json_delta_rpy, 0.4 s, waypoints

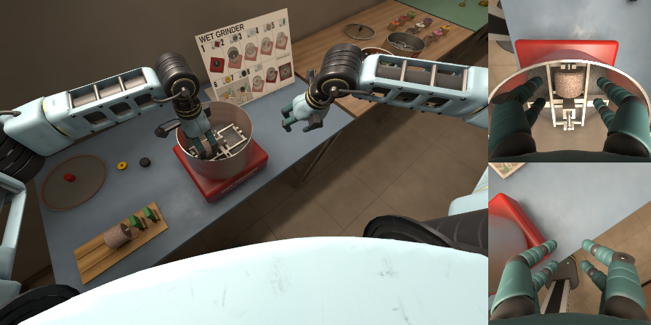R 448 -237 205, 30 0 -95, -16 -99 -5, 34, tips 18 -25 131, 19 25 131, -19 25 131, -19 -25 131. L 452 54 178, 4 1 -100, 90 44 4, 77, tips 19 47 131, 19 -47 131, -19 -47 131, -19 46 131. Base. Camera 118 -13 626, 47 -9 -88, -19 -98 0

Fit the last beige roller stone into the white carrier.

{"right": {"position": {"x": 0.5, "y": 0.6, "z": 0.3}, "rotation": {"roll": 0.3, "pitch": 0.1, "yaw": 0.4}, "thumb": {"thumb_x": 0.0, "thumb_y": 0.9, "thumb_z": -0.2}, "index": {"index_x": 0.0, "index_y": -0.2, "index_z": -0.1}, "middle": {"middle_x": 0.0, "middle_y": 0.2, "middle_z": 0.0}, "ring": {"ring_x": 0.0, "ring_y": 0.2, "ring_z": -0.3}}, "left": {"position": {"x": 0.4, "y": -0.2, "z": 7.1}, "rotation": {"roll": 0.1, "pitch": 0.1, "yaw": 0.0}, "grip": 0.70, "thumb": {"thumb_x": 0.0, "thumb_y": 0.5, "thumb_z": -0.1}, "index": {"index_x": 0.0, "index_y": -0.5, "index_z": -0.1}, "middle": {"middle_x": 0.0, "middle_y": -0.3, "middle_z": -0.1}, "ring": {"ring_x": 0.0, "ring_y": 1.1, "ring_z": -0.1}}, "base": {"forward": -0.1, "left": -0.1, "turn_left": 0.0}}
